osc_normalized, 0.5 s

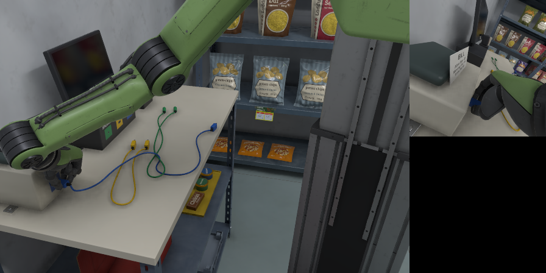R 323 -567 48, -3 -21 -98, -94 -31 9, 12, tips 16 34 124, 23 61 125, 7 60 125, -11 43 55. Base. Camera 660 91 539, -70 -51 -49, -59 81 0

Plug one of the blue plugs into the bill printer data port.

[0.009, -0.015, -0.005, 0.007, -0.010, -0.002, 0.99, 0.000, 0.000, 0.000, 0.000, 0.000, 0.000, 0.000, 0.000, 0.000, 0.000, 0.000, 0.000, 0.000, 0.000, 0.000]
